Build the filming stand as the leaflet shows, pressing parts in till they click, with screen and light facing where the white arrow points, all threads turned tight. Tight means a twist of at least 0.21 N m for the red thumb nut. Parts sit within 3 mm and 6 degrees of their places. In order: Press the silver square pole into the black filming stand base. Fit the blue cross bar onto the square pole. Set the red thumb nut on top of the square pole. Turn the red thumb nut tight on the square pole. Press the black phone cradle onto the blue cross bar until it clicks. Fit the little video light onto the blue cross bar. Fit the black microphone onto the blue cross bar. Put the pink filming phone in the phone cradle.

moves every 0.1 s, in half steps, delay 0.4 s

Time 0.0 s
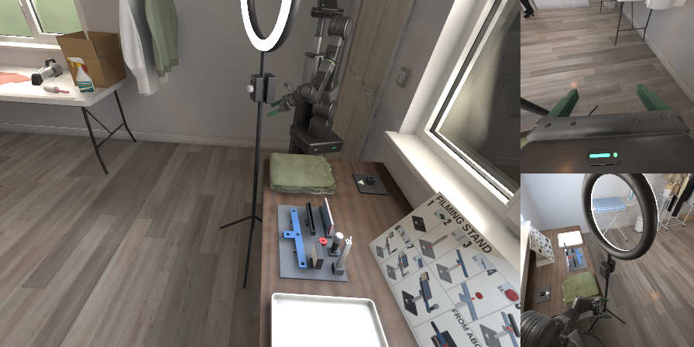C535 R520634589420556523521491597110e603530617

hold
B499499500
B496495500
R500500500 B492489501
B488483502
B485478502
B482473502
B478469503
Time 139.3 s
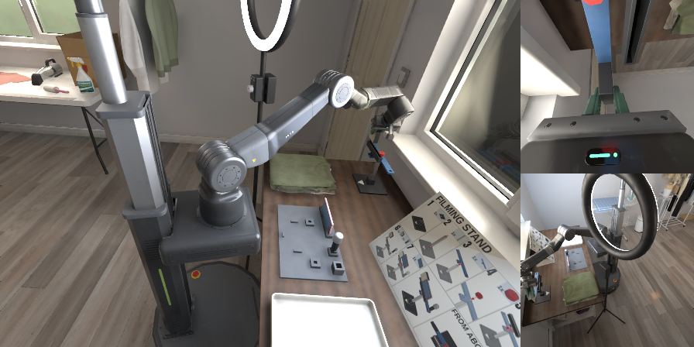C535 R646629526506576564400502506021e560558452

R504504501
hold
R506506499
R506506497502500498500
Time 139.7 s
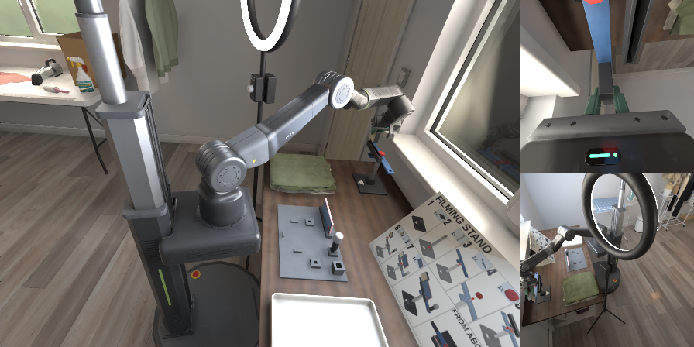C535 R646629526505577564400501506021e560559453

R506504497
R503504495
R503504493
hold
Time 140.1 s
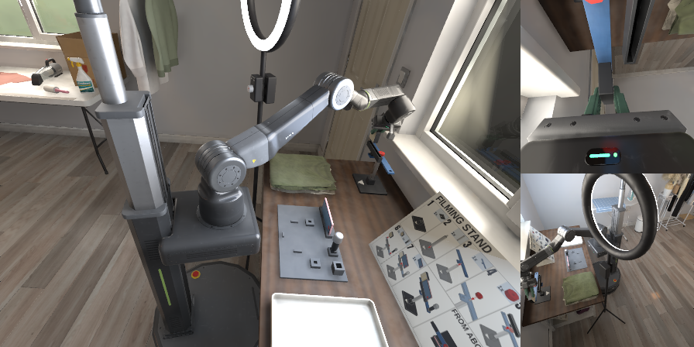C535 R647629526504577564400500506021e561560453

R503504491
R500504490
hold
R498504490
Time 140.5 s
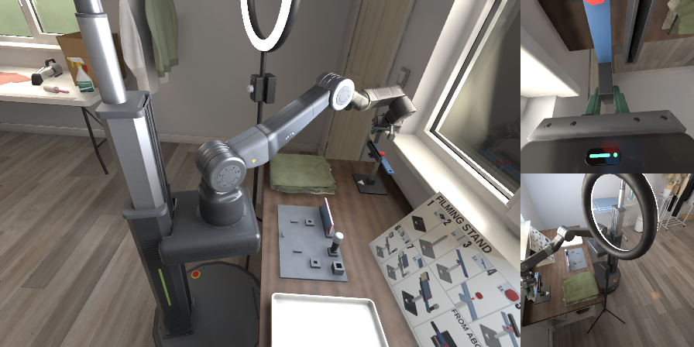C535 R647629526503576565400500505021e561560452

R496506488
hold
R494504491
hold
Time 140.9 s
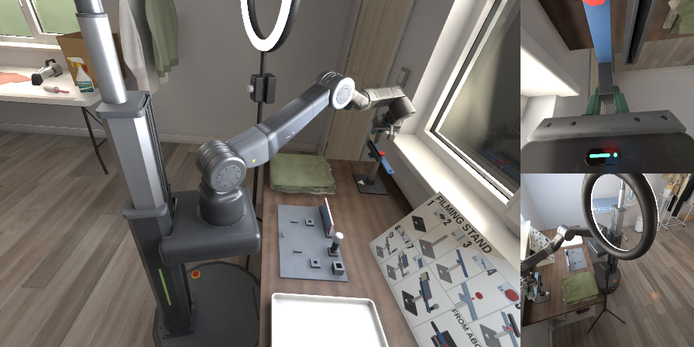C535 R647629526504576565400501506021e561559452

R493506493
R493506493
R491506495
hold
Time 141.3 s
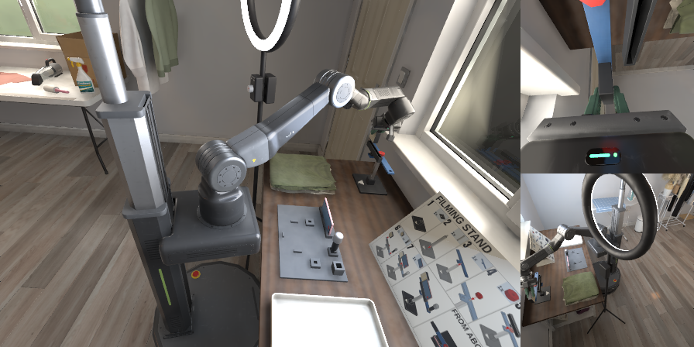C535 R646629525505575566400502506021e560557452

R492506499
hold
R494506501
R494506503
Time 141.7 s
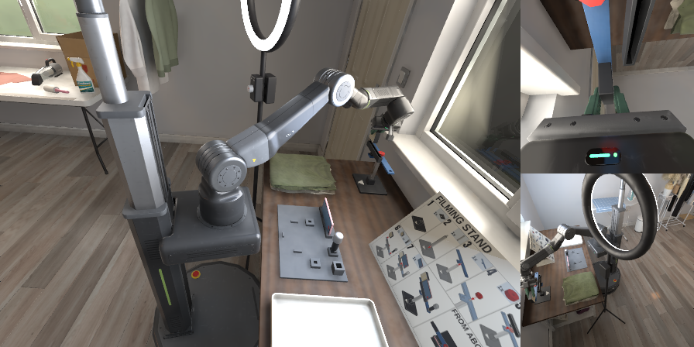C535 R646629525506575565400503506021e560556452

R495506505
R495508505
R497506507
R497506509
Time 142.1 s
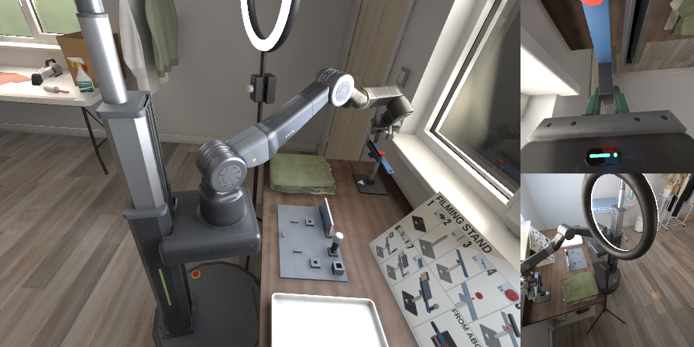C535 R646629526506576564400503506021e560557452

R499506508
R499506508
R501506508
R503506506
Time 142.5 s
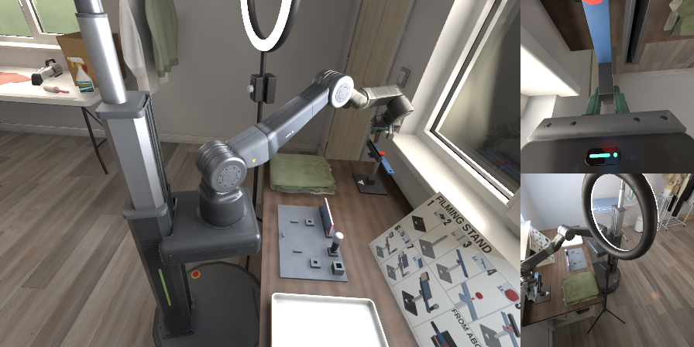C535 R646629526506577563400502506021e560558453

hold
R498504502
hold
R496506503
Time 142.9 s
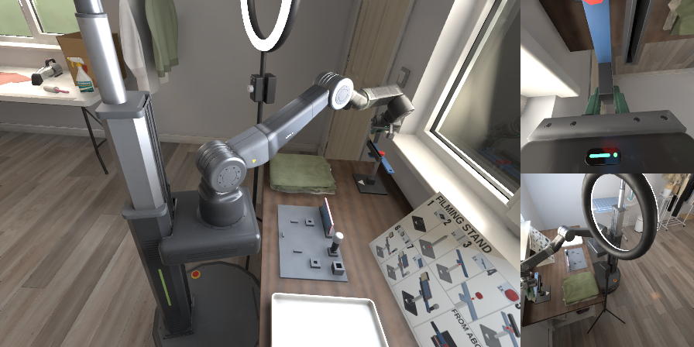C535 R646629526505578563400501506021e560560453

hold
R498506502502498500500
R500504502
R503504504
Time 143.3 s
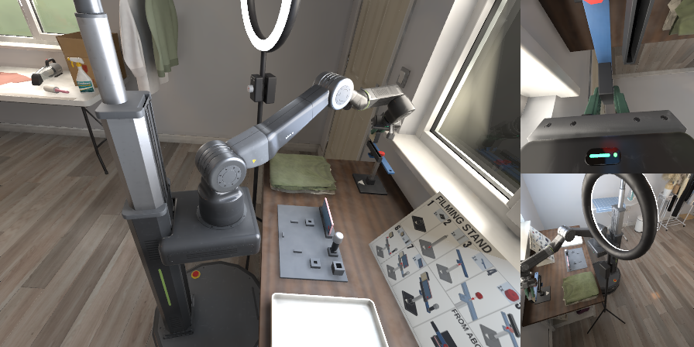C535 R646629526504577563400501506021e560560453

R504506501
R504506499
R504504497
R506504497
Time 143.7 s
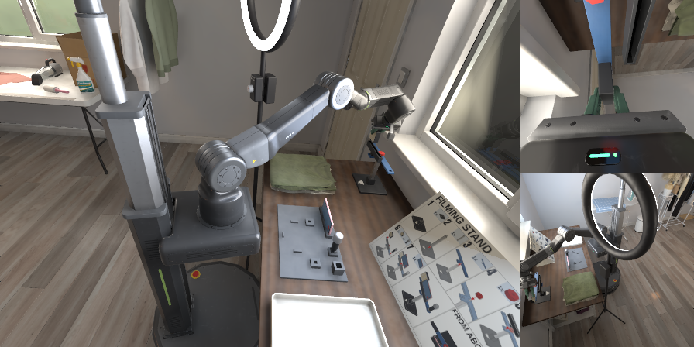C535 R646629526504577563400501505021e561560453

R505504495
R503504493
hold
R503504491
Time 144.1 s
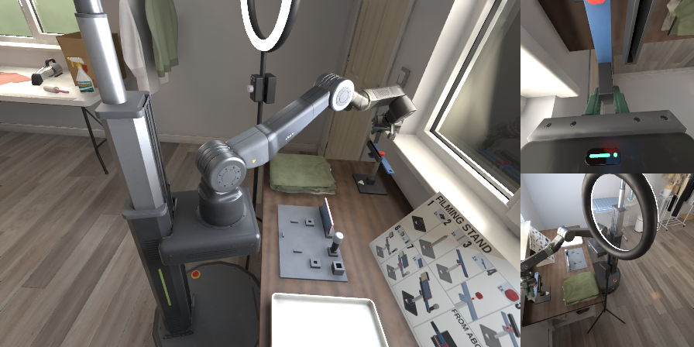C535 R647629526503577564400500505021e561561453

R500504490
hold
R498504488
R496504488
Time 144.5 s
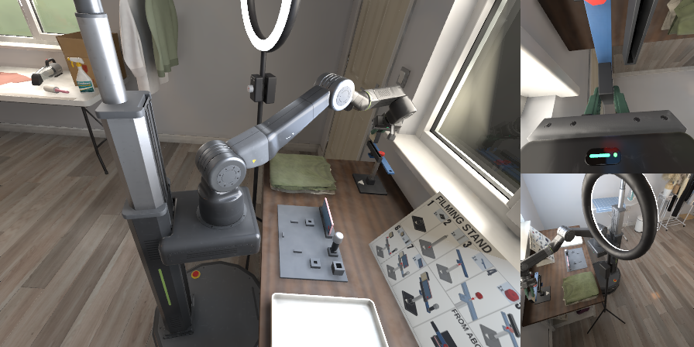C535 R647629526503576565400500504021e561560452

hold
R494506491
R494506491
R492504491
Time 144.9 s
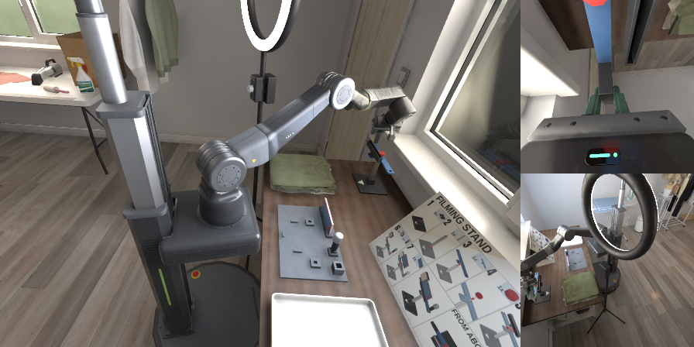C535 R647629525504576565400501505021e561559452

R493504493
R491506495
R491506497
hold
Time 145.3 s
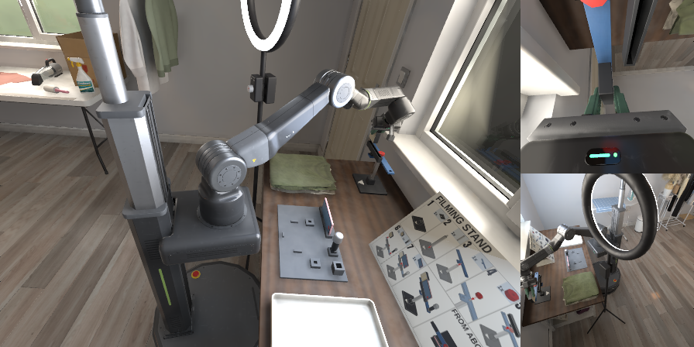C535 R646629525505575566400502505021e560557452

R494506499
R494506501
R494506501
R494508503
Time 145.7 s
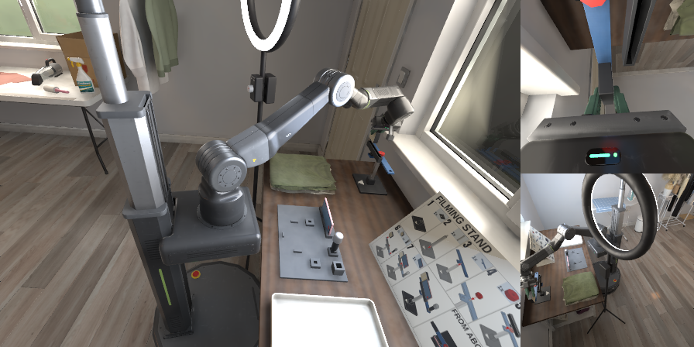C535 R646629525506576565400503505021e560557452

R496506503
R498506502
hold
hold
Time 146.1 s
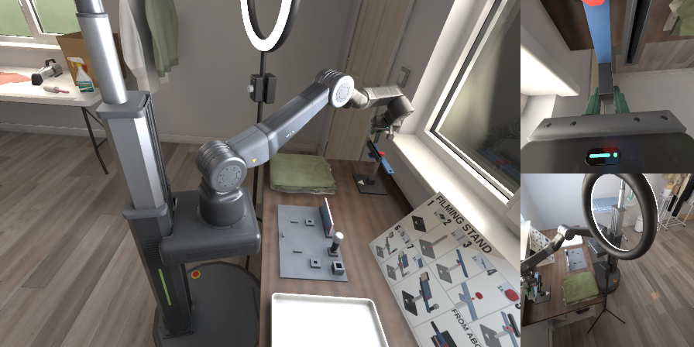C535 R646629526505577564400503505021e560557452

hold
R498506502502504500500
hold
R498506502500498502500
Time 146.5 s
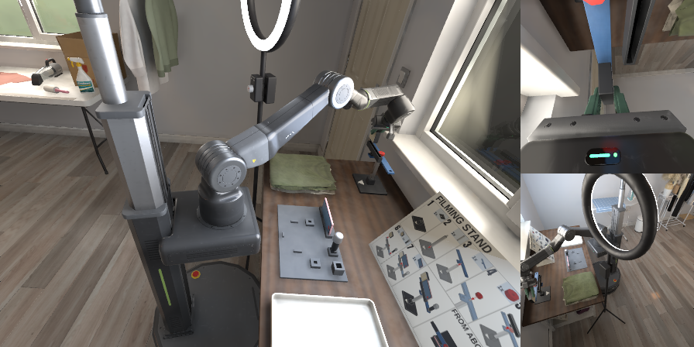C535 R646629526505577563400502505021e560559453

R498506502500492502500
hold
R498504500502502500500
R498504502502508500500
R496506503
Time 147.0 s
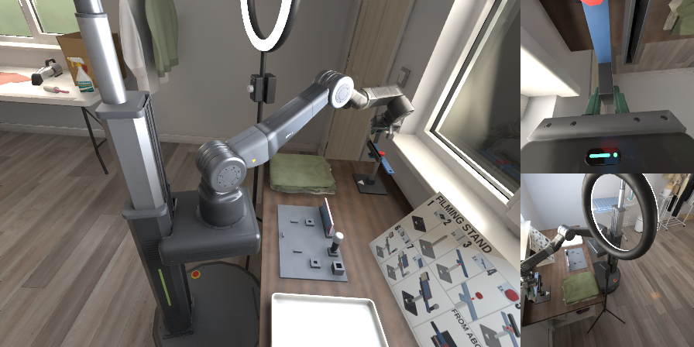C535 R646629526505577563400502506021e560559453

R496506503500500500500
R498504502500494500500
R496506503500492500500
R496506503502498500500
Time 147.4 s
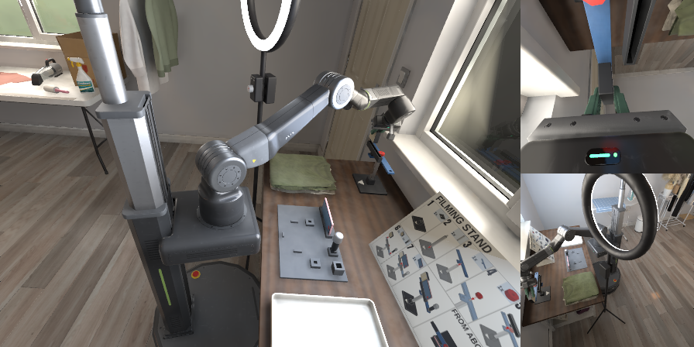C535 R646629526505577564400501506021e560559453

R498504502502506500500
R500506502502508500500
R501506504500502500500
R499504504500494500500
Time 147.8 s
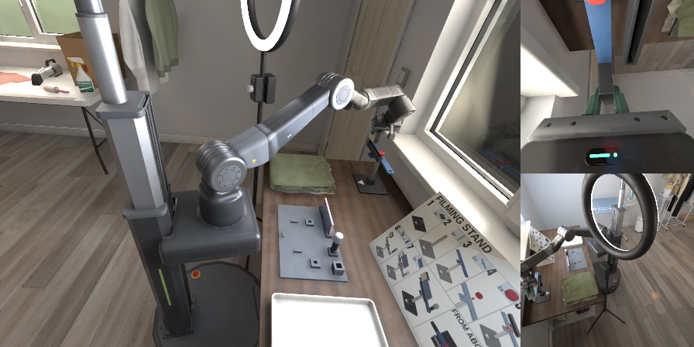C535 R646629526503577563400501503021e561560453

R498504502502492500500
R500506500502498500500
R502506502502504500500
R500504500502508498500
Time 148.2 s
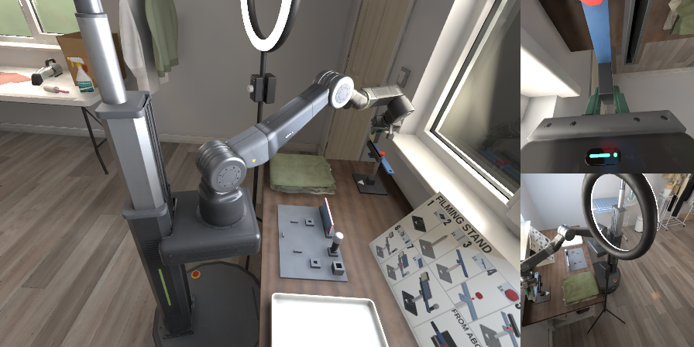C535 R646629526505577563400501507021e560559453

hold
R498506500500498498500
R498506500500492500500
R498504498
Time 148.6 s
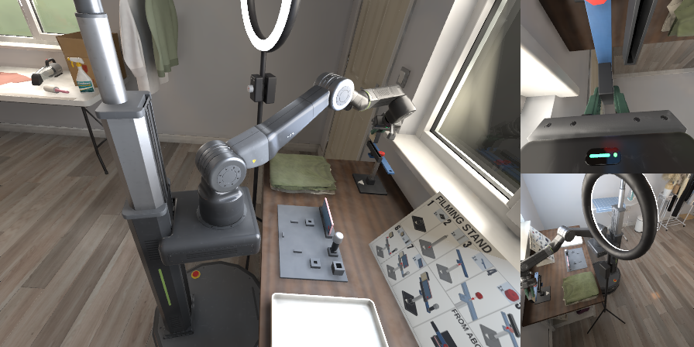C535 R647629526503577564400501504021e561560453

R498504498500502500500
R498506500500508500500
hold
R496504501500498500500
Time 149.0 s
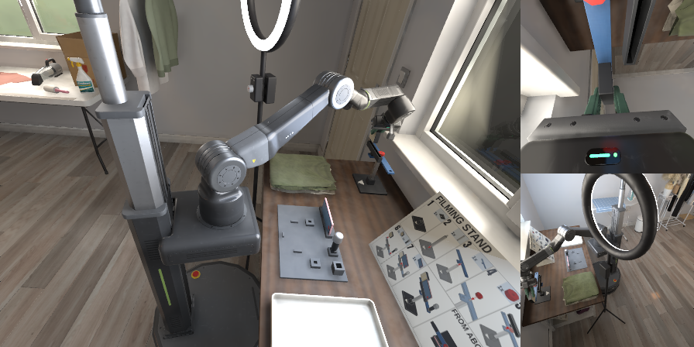C535 R646629526504577564400501504021e561559453

R496504503500494500500
R496506503500494500500
R499506504500500500500
R501506504500504500500
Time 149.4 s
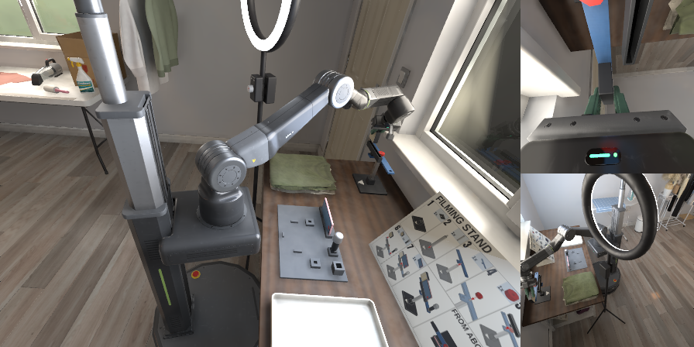C535 R646629526505577564400501507021e560558453

R500506502502504500500
hold
hold
hold
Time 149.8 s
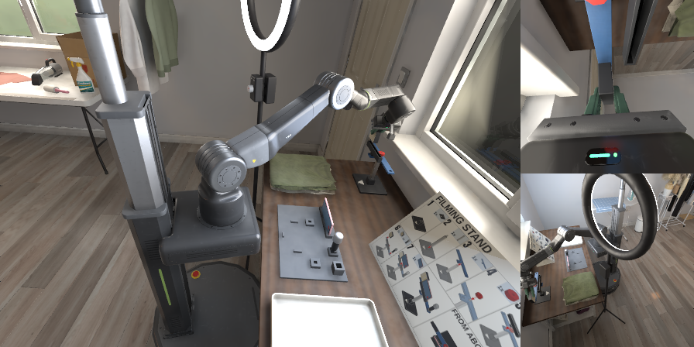C535 R646629526504577563400502504021e561559453

hold
R499506504
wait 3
R499514504
R499522504502498500500
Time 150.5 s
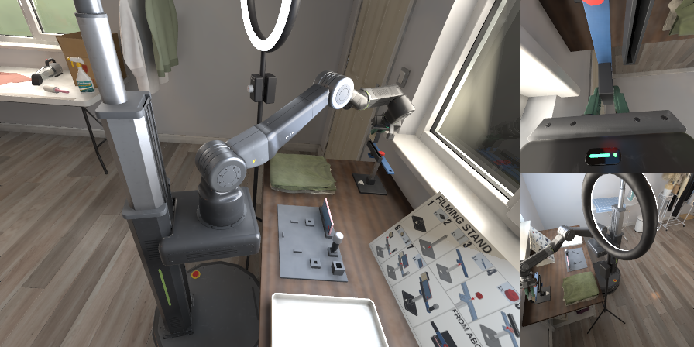C535 R646629526505577563400501506021e560559453

R499526504
R499528504
R499528504
R499520504
R499512504
R498504502
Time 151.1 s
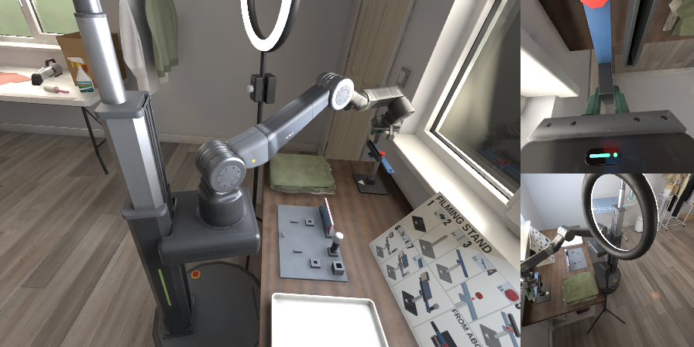C535 R646630526504576564400502505021e561560453

R498498502
R499494504
hold
hold
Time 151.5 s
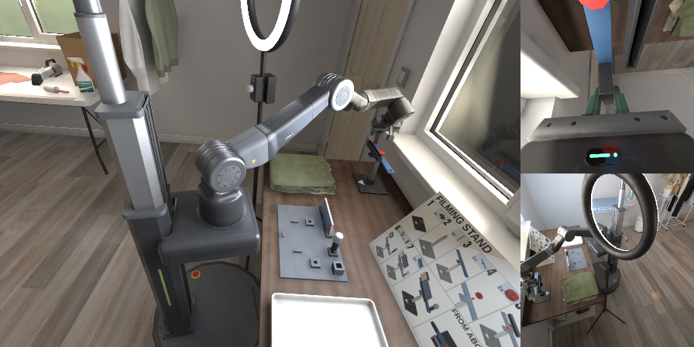C535 R646630526504577564400501505021e561560453

R498496498500500500500
hold
hold
hold
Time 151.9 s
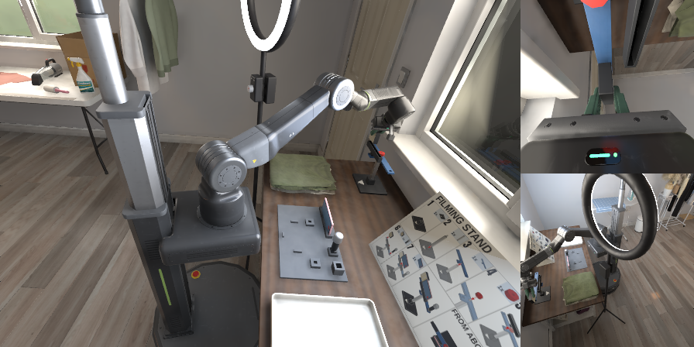C535 R647630526504578563400501505021e561560453

R498498498502500500519
hold
hold
hold
hold
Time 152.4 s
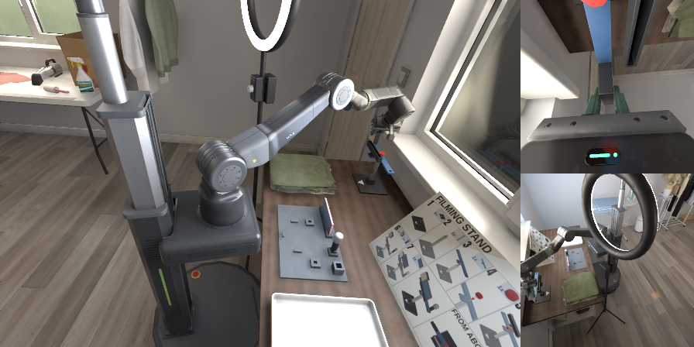C535 R647630526504578563400501505021e561560453

hold
hold
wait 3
R497490496
R498470490502500498500
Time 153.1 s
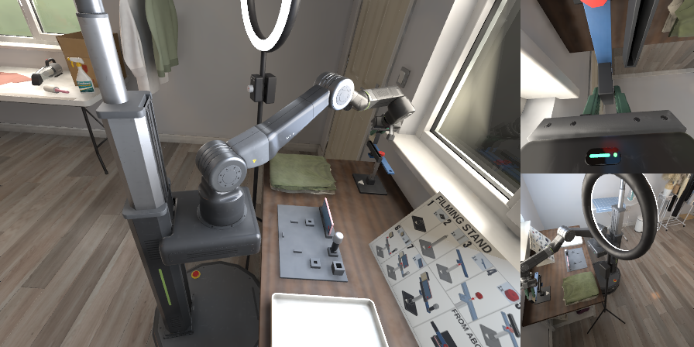C535 R646630526504577563400501505036e561560453

R497452482
R490444467
R482454452500500500514
R471476436
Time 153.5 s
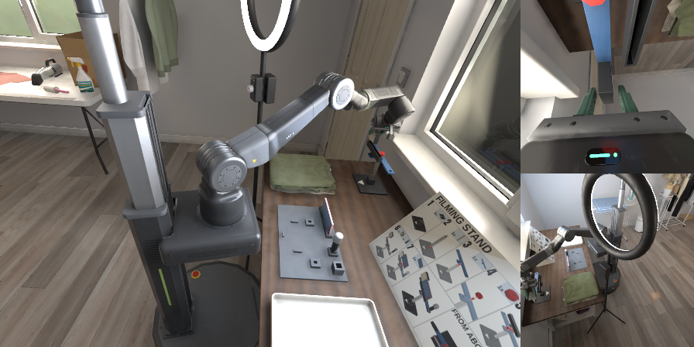C535 R646629526504577563400501505040e561559453

R460502421498500500500
R455516410
R450520405498498500500
R449522403
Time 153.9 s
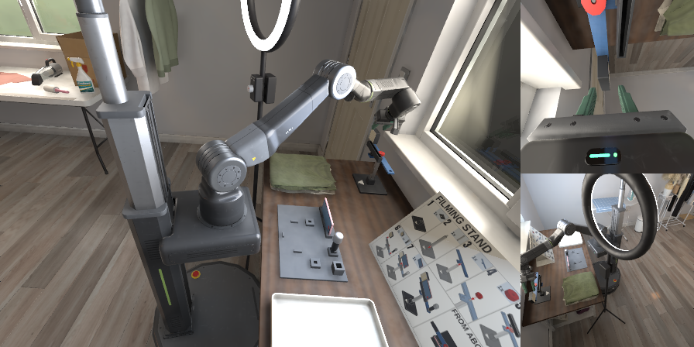C535 R644619518505577564400502505040e558550448

R450520405496500501500
R450520405
R449518403498498502500
R451518403498498502500
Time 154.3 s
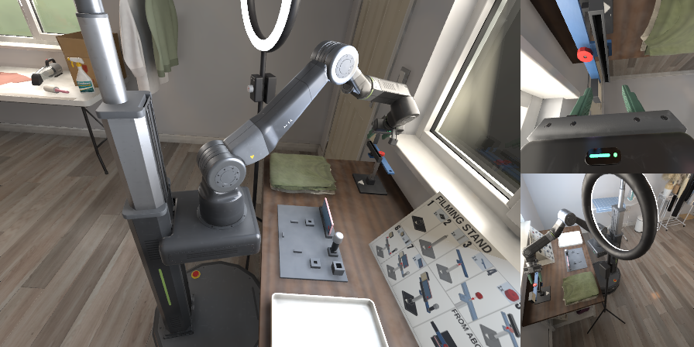C535 R634623499504577563400502505054e552536438

R452516405
R450516405496498501500
R448516405
R450516405
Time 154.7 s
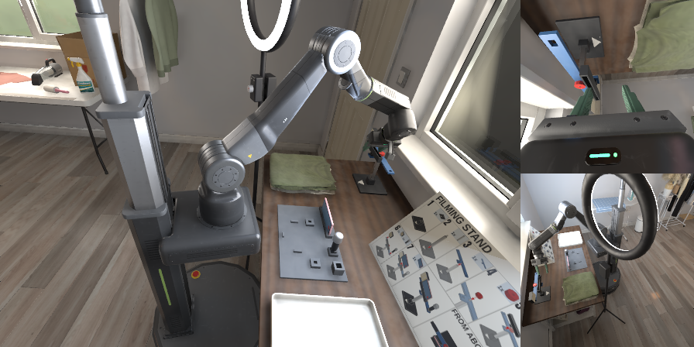C535 R624628478504578562400501504054e548526428

R449516403498500500500
R449516403
R450518405496498501500
R450520407
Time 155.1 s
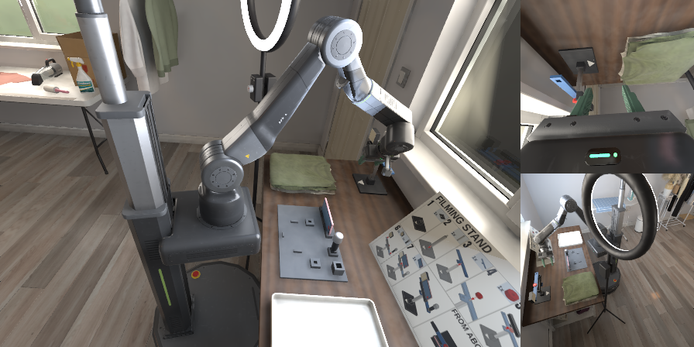C535 R613631457503579561400501504054e544520418

R450522407
R450524407498500500500
R450526407
R450526407496498501500
